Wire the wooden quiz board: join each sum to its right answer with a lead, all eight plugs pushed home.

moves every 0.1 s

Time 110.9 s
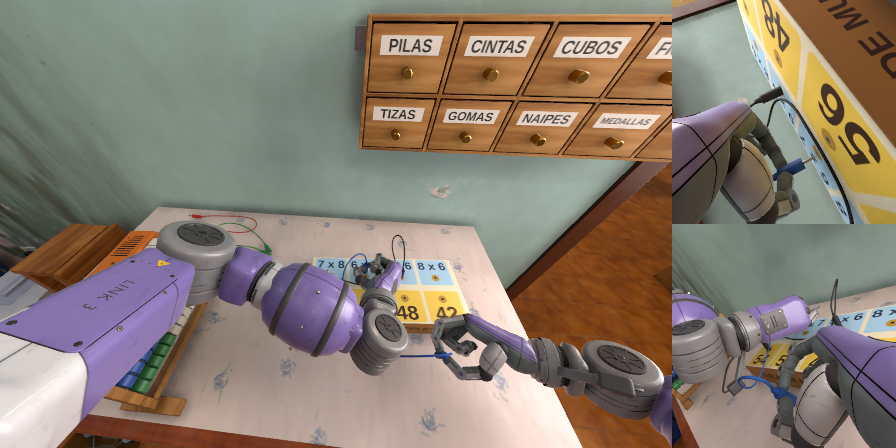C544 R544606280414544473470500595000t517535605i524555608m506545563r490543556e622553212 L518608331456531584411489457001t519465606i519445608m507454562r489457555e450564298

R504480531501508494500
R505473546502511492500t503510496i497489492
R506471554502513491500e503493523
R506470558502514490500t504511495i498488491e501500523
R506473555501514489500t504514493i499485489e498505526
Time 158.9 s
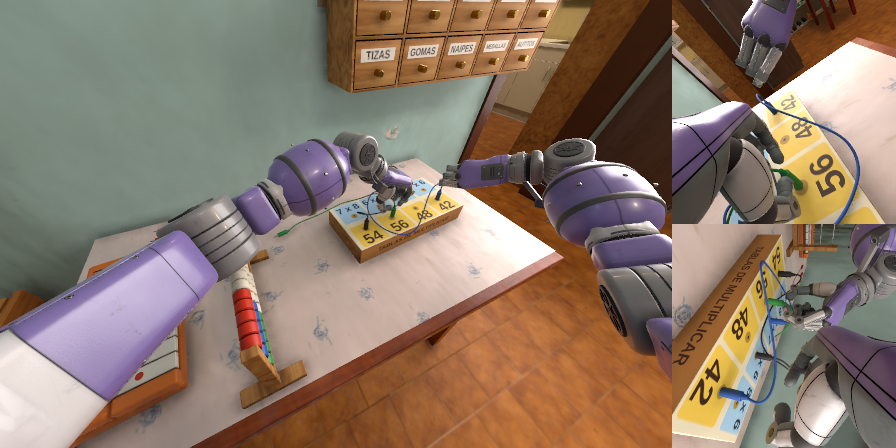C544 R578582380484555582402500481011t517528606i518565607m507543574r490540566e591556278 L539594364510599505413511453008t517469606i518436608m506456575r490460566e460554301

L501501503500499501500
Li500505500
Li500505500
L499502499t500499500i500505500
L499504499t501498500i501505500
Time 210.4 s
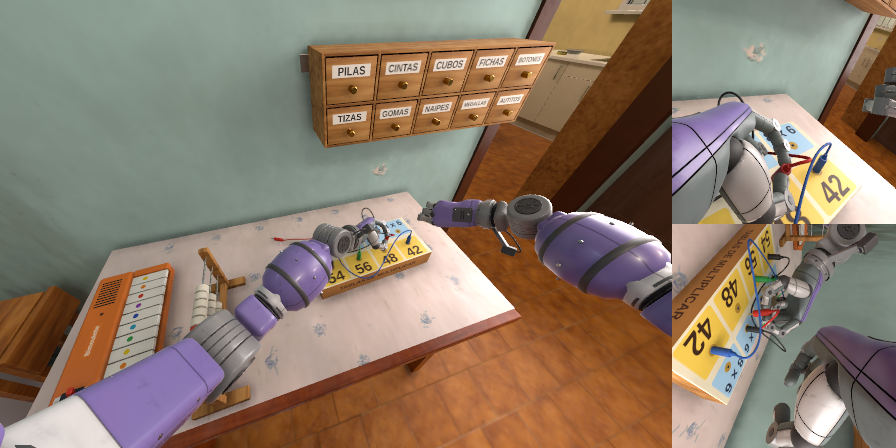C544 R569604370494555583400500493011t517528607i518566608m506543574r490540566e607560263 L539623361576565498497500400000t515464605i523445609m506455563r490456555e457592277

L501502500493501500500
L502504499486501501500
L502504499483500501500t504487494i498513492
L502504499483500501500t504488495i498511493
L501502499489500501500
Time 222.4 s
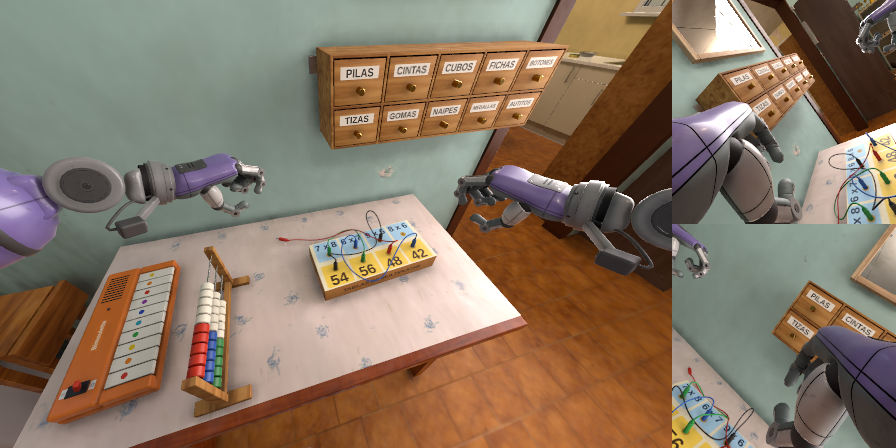C543 R561566329467585541446447565011t517528607i518566608m506543574r490540566e627532231 L460567339541585534435553446011t517472606i518434608m506456574r490460566e378534254

B523483555
B527480565
B529479569
B529479570
B527480565
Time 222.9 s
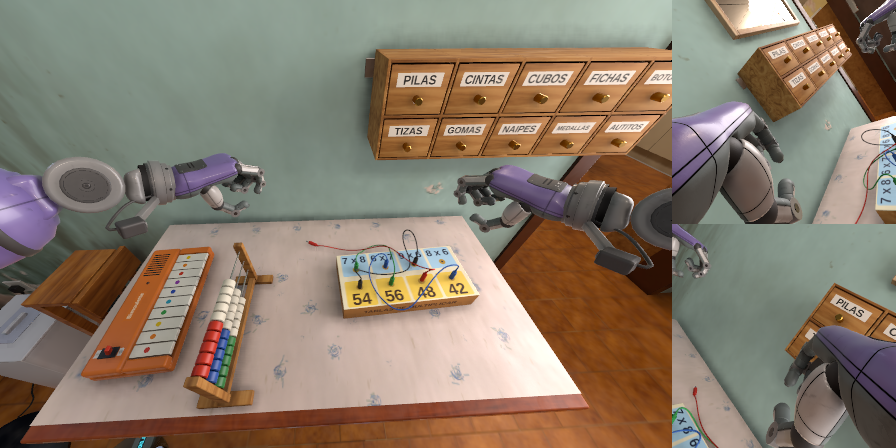C544 R560567329467585541446447565011t517528607i518566608m506543574r490540566e625532226 L460567339541585534435553446011t517472606i518434608m506456574r490460566e377534255

B523482557
B518486544
B511492527
B505497511
hold
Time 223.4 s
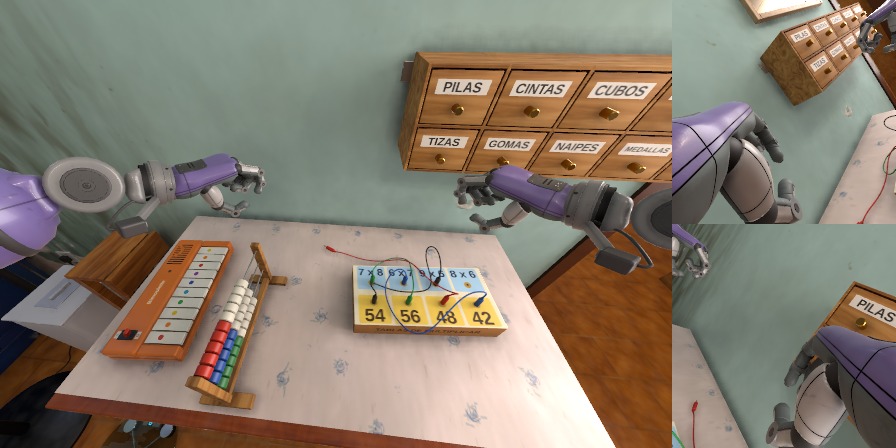C544 R560567329467585541446447565011t517528607i518566608m506543574r490540566e626532230 L460567339541585534435553446011t517472606i518434608m506456574r490460566e378534253

hold
hold
hold
hold
hold
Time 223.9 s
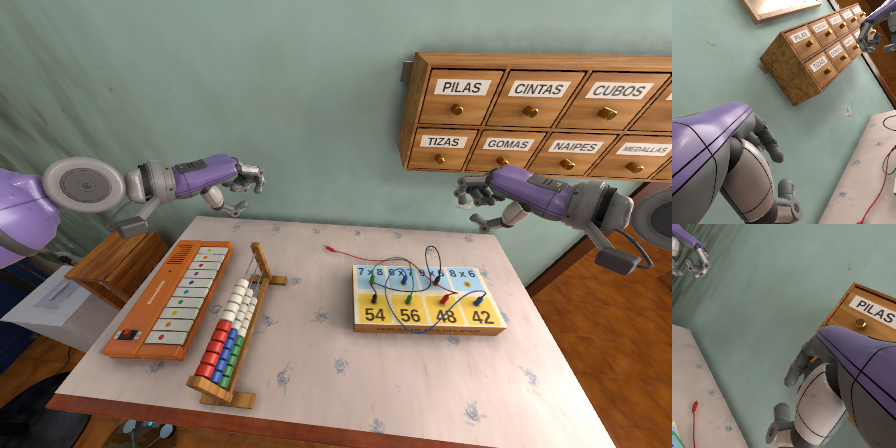C544 R560567329467585541446447565011t517528607i518566608m506543574r490540566e626532230 L460567339541585534435553446011t517472606i518434608m506456574r490460566e378534253

R499500500499501500500
R494502503497504500500
R488503506495508501500
R483507509493511502500
R481511511493513502500
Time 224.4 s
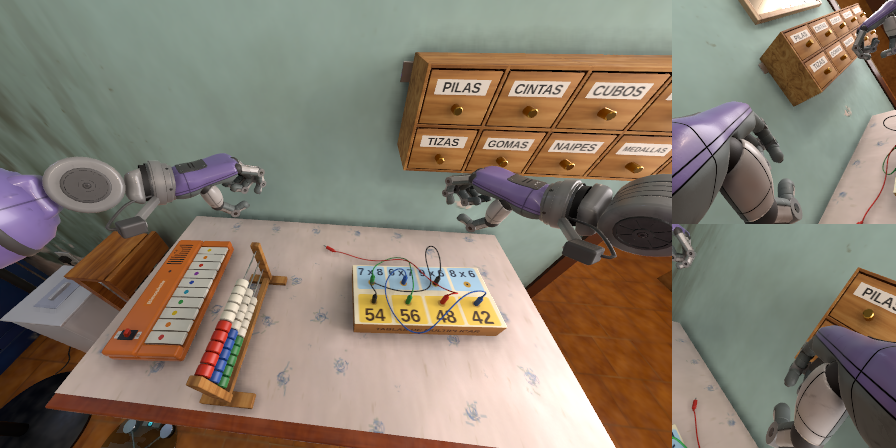C544 R555569332470588538455452576011t517528607i518566608m506543574r490540566e625532235 L460567339541585534435553446011t517472606i518434608m506456574r490460566e378534253

R478516514492515503500
R475520516492517504500
R471525518492518505500
R469529519491520507500
R467534520491521508500
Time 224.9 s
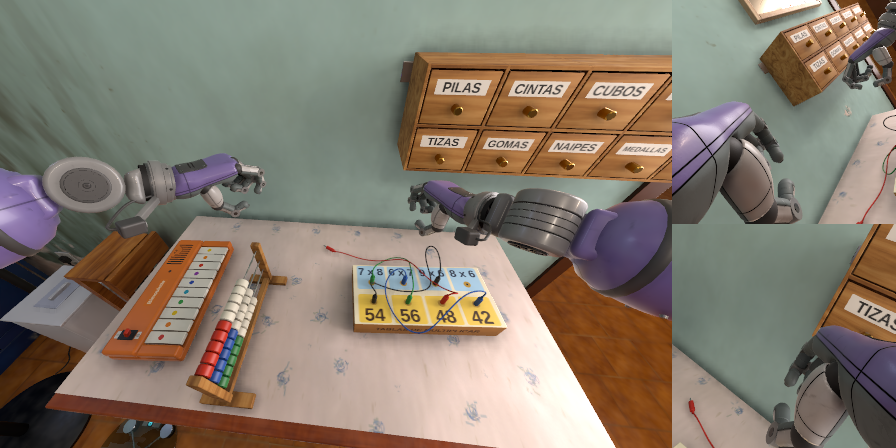C544 R541582340473591532486463592011t517528607i518566608m506543574r490540566e619542254 L460567339541585534435553446011t517472606i518434608m506456574r490460566e378534253

R465537520492522509500
R466539520493522509500
R465541520493522510500
R466542519494522510500
R467542518495521511500
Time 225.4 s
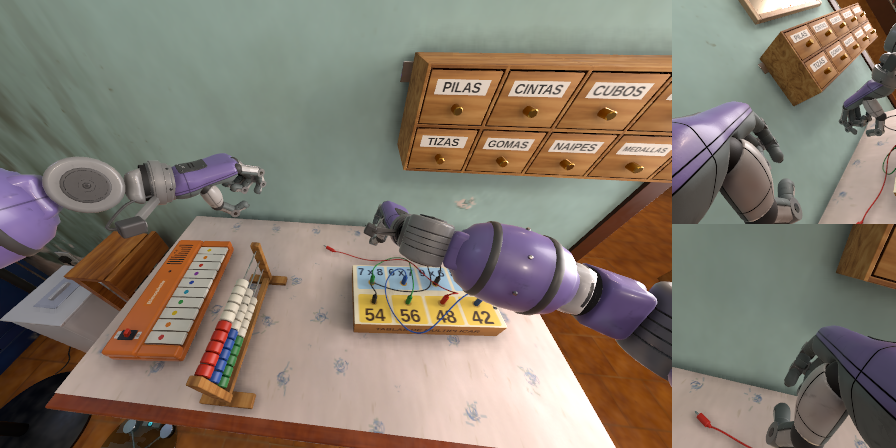C544 R523603351469590532528477593011t517528607i518566608m506543574r490540566e598562272 L460567339541585534435553446011t517472606i518434608m506456574r490460566e378534253

R468542517496521511500
R470541516497521511500e451532511
R472540514499520510500e452528507
R476537513500519509500e455524503
R480535510500517509500e458521500
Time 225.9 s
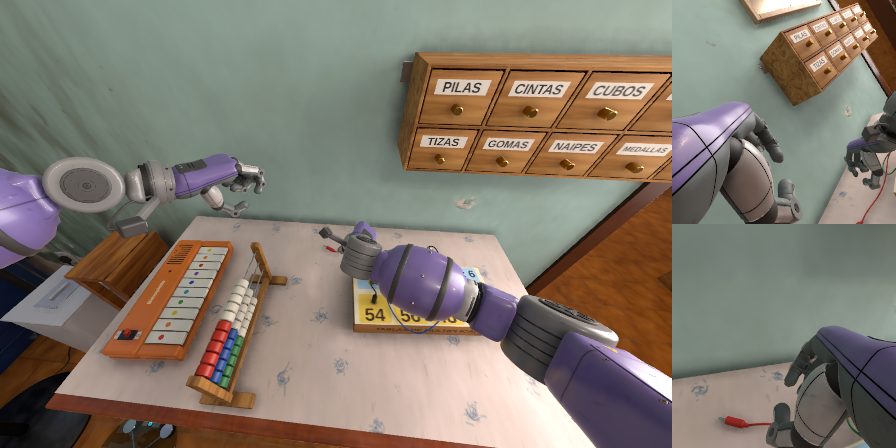C544 R508622359465584541563489577011t517528607i518566608m506543574r490540566e573579277 L460567339541585534435553446011t517472606i518434608m506456574r490460566e378534253

R484531508500515508500e464514500
R489523505501511506500e475507501
R495510503
hold
R501500500500500500500
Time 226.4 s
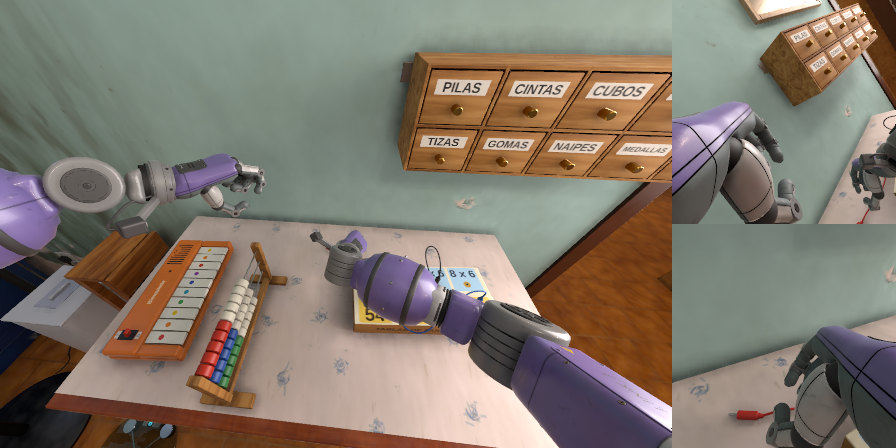C544 R504630361465582546572493568011t517528607i518566608m506543574r490540566e563582277 L460567339541585534435553446011t517472606i518434608m506456574r490460566e378534253

hold
R495509508
R488522520500501500500
R484528524
R487526520500501500500
